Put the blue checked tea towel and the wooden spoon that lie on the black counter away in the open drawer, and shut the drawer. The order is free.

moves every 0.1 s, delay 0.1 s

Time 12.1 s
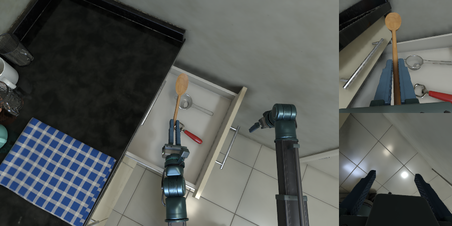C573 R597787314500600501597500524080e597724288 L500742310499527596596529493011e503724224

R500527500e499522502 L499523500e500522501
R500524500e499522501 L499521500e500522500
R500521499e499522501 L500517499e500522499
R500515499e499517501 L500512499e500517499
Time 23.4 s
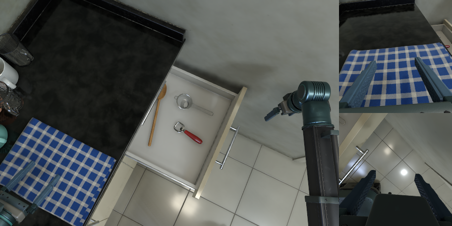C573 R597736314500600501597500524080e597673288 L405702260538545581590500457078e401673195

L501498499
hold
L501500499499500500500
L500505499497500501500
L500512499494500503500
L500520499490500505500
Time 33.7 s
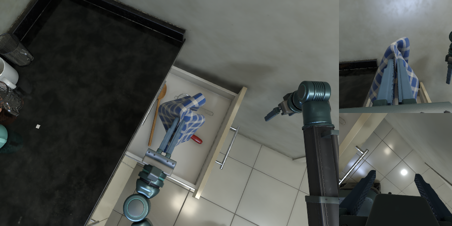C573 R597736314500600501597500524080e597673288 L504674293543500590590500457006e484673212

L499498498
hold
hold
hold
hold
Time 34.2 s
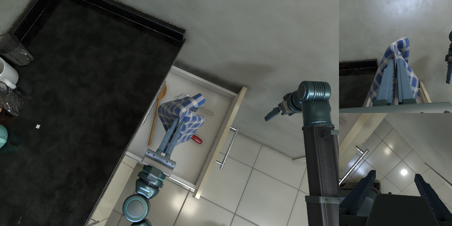C573 R597736314500600501597500524080e597673288 L504674292543500590590500457006e484673212

R500500499 L500499499
R500504499e500506502 L500504499e499506501
R500510500e500512502 L500509499e499512501
R500515500e500517502 L500515499e499517501
R500520499e500520501 L500520499e499520501
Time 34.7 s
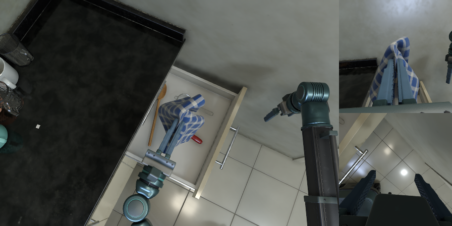C573 R597739314500600501597500524080e597676288 L504676292543500590590500457006e484676212

R500524499e500522501 L500524499e499522501
R500527499e500523501 L500526499501500500500e499523501
R500527499e499522501 L500525499e499522501
R500528499e499522501 L500524499e499522501
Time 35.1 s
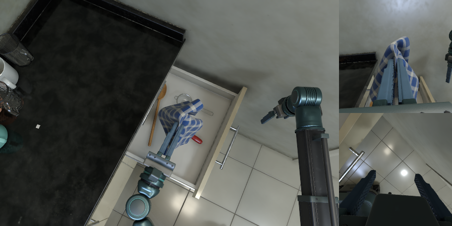C573 R597748314500600501597500524080e597685288 L504686293543501590590500457006e484685212

R500527499e499522501 L500523499e499522500
R500527499e499522502 L500523499e499522500
R500528499e499522502 L500524499e500522500
R500528500e500522502 L500523499e499522500
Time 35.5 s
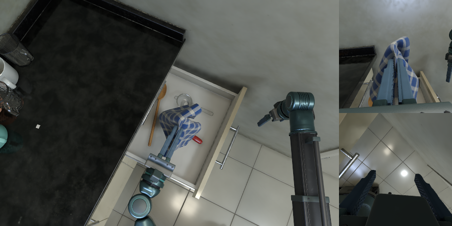C573 R597758314500600501597500524080e597695288 L504696292543502590590500457006e484695212

R500527500e500522502 L500522499e499522500
R500526499e499522501 L499522499e499522500
R500527499e499522501 L499523499e499522500
R500527499e499522501 L500523499e500522500
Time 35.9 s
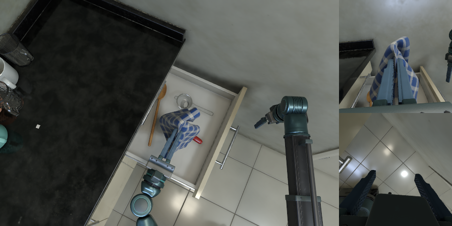C573 R597768314500600501597500524080e597705288 L504706292543501590590500457006e484705212

R500527500e499522502 L500523499e500522500
R500527499e499522501 L500523499e500522500
R500527499e499522501 L500523499e500522500
R500526499e499522501 L500522499e500522500
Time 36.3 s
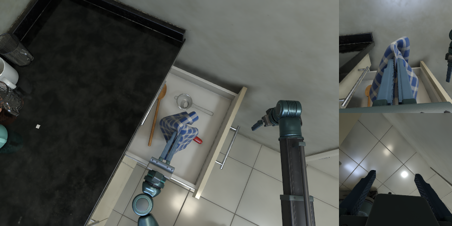C573 R597779314500600501597500524080e597718288 L504718292543502590590500457006e484718212

R500523500e499522502 L500520499e500522500
R500518500e499520502 L500515499e500520500
R500511499e499513501 L500509499e500513500
R500503499
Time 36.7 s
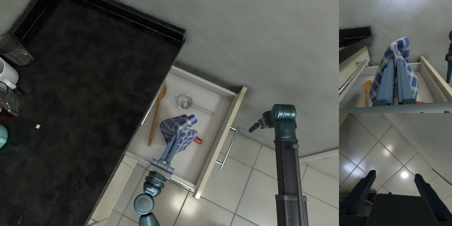C573 R597788314500600501597500524080e597725288 L504725292543500590590500457006e484725212

hold
hold
hold
hold
L500507499497500501500
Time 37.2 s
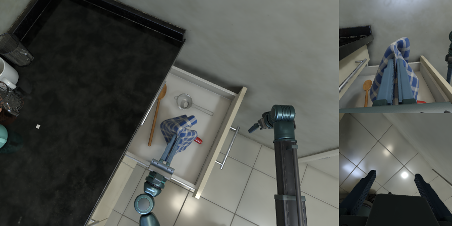C573 R597789314500600501597500524080e597726288 L504726292543500590590500457006e484726212

L500517499492500503500
L500531500487500507500
L500542500482500509500
L500548499479500510500
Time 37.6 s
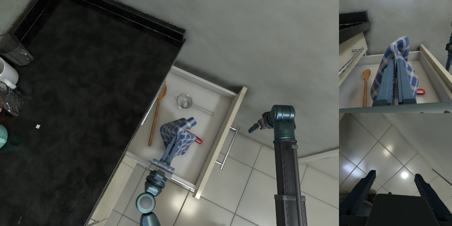C573 R597789314500600501597500524080e597726288 L504739293542520588590500457006e484726213

L500549499478500511500
L500550499478500511500
L500549499477500512500
L500544499478500511500
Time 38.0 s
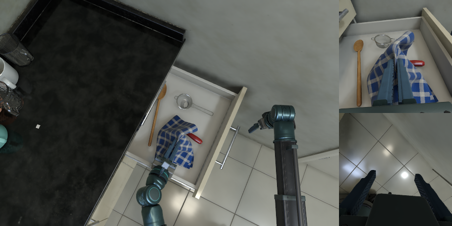C573 R597789314500600501597500524080e597726288 L504757292537549578590500457006e486726218

L499538499480500510500
L499530499483500509500
L500522500486500507500
L499514499491500504500
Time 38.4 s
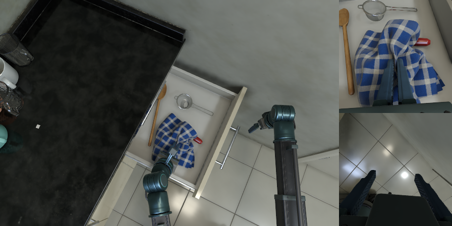C573 R597789314500600501597500524080e597726288 L504772292529573561590500457006e490726228

L499508499494500503500
hold
L501500500
hold
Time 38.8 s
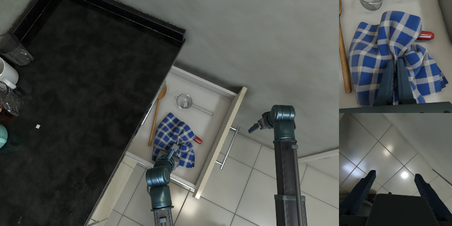C573 R597789314500600501597500524080e597726288 L503776292526579556590500457006e492726233

hold
L500498500500500500540
L500498500500500500540
L501498500500501500540
L501498500500501500540
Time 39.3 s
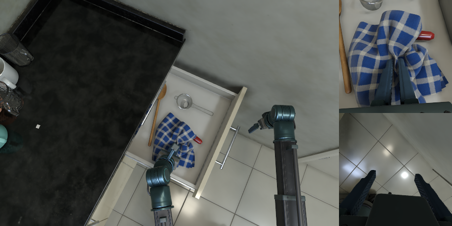C573 R597789314500600501597500524080e597726288 L504776292526579556590500457024e492726233

L500498500500500500540
L500498499500500500527
hold
hold
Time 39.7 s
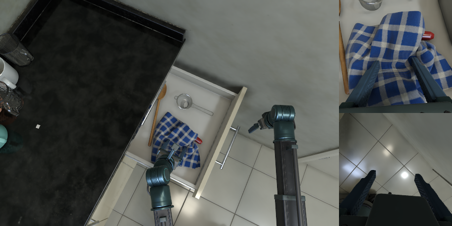C573 R597789314500600501597500524080e597726288 L504776292527579555590500457065e492726233

R499498499 L500497500501500500500
R496498496501497502500 L500491500505500498500
R492497493503494506500 L500483499509500495500
R487496487507488511500 L500469498517500491500
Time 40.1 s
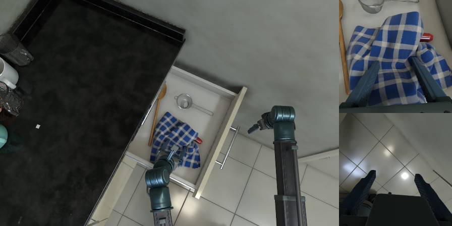C573 R596789313497600502596502527080e597726287 L504774293528576559590500457065e491726232

R481493482510483515500 L498454496524500488500
R478489478513481517500 L492446485527500487500
R477485478515480518500 L487445474526499488500
R476481477516480518500 L482451463522499489500
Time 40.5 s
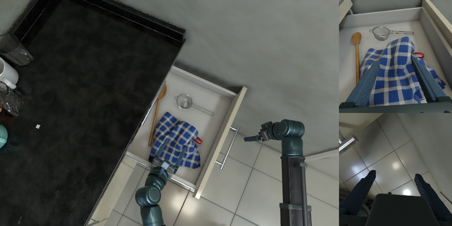C573 R588786305474596513585516551080e602726274 L502756289538547580590500457066e486726218

R476477478518481517500 L478457457518500491500
R475473478520482516500 L479463457515500493500
R475470478521483515500 L482470462512500495500
R472467479522483514500 L487479473508500496500
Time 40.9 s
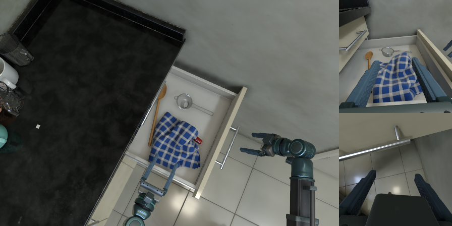C573 R577777296446580526562517576080e608726257 L494739271542521588590500457066e478726195

R470466482522485513500 L492486484505500497500
R467473490517489509500 L497492492
R467482499511493505500
R473491504506496502500
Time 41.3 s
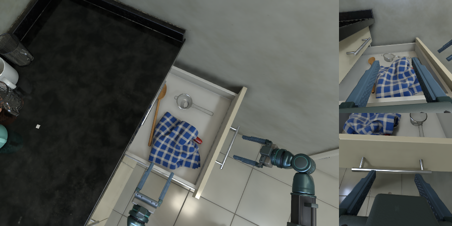C573 R564765290429562534545503589080e607726244 L491735265542514589590500457066e475726187

R483496505
R492499503
hold
hold
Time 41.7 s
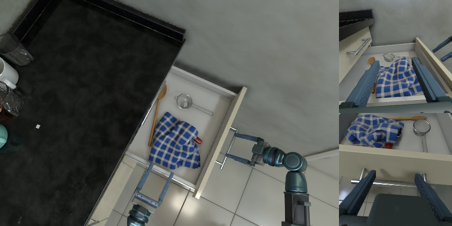C573 R558764292428560534543500590080e602726245 L491735265542514589590500457066e475726187

hold
hold
hold
R501498499
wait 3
R497498501
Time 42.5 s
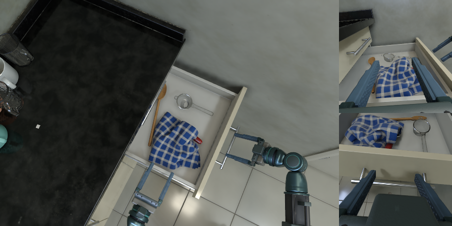C573 R558764292428560534543500590080e602726245 L491735265542514589590500457066e475726187

R492498503
R485498506
R479499510
R470499514
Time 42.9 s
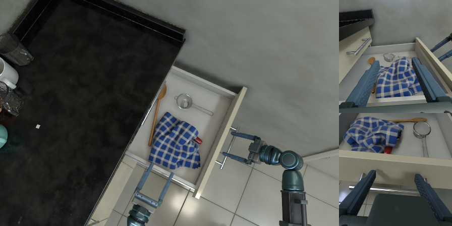C573 R552764294428560534543500590080e597726248 L491735265542514589590500457066e475726187

R463498517
R455498521
R452498523
R451498523
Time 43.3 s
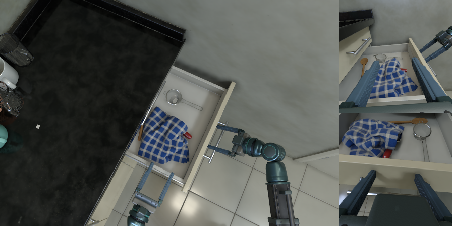C573 R538764301428560534543500590080e587726254 L491735265542514589590500457066e475726187

R451498523
R452498523
R452498523
R453498523
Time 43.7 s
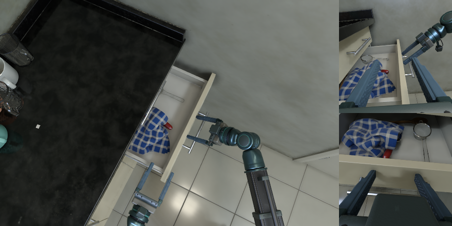C573 R517764311428560534543500590080e570726264 L491735265542514590590500457066e475726187

R453498522
R453498522
R453498522
R454498522
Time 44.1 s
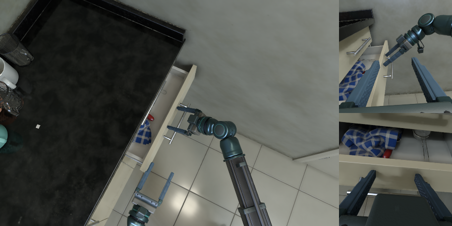C573 R497764320428560534543500590080e552726274 L491735265542514589590500457066e475726187

R458498520
R463498517
R468498515
R475498511
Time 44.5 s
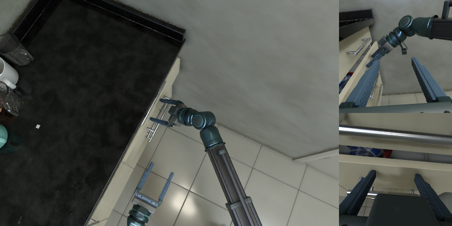C573 R480764328428560534543500590080e536726283 L491735265542514589590500457066e475726187

R481498509
R488497506
R493497503
hold
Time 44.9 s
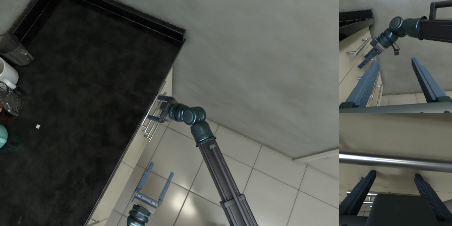C573 R473764332428560534543500590080e529726288 L491735265543514589590500457066e475726187

hold
hold
R502498498
R510498494
R526497487
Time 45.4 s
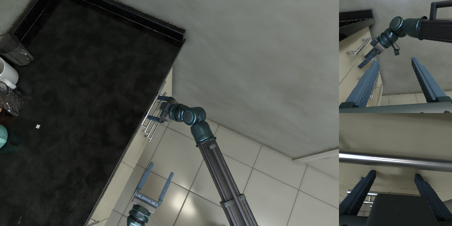C573 R473764331428560534543500590080e529726287 L491735265542514590590499457066e475726187

R539497481
R545497478 L501498499
R542498479
R532498484
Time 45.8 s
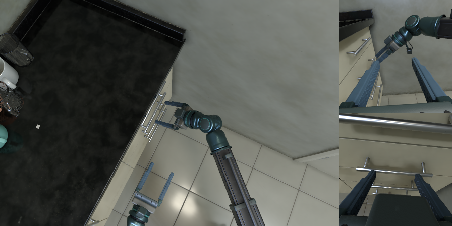C573 R491764323428560534543500590080e545726278 L491735265543514589590500457066e475726187

R521499490
R510499495
hold
hold
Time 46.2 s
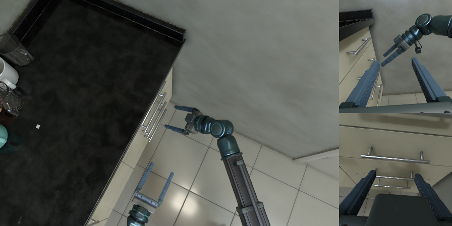C573 R497764320428560534543500590080e550726275 L491735265543514589590500457066e475726187

hold
hold
hold
hold
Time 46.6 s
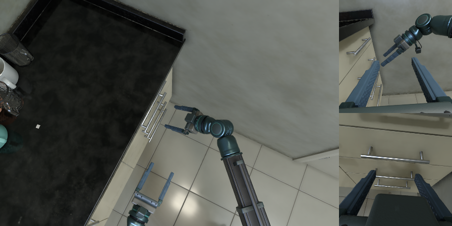C573 R497764320428560534543500590080e550726275 L491735265543514589590500457066e475726187

hold
hold
hold
hold
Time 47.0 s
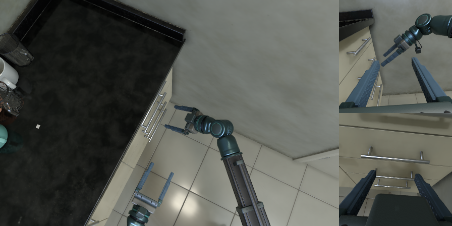C573 R497764320428560534543500590080e550726275 L491735265542514589590500457066e475726187

done
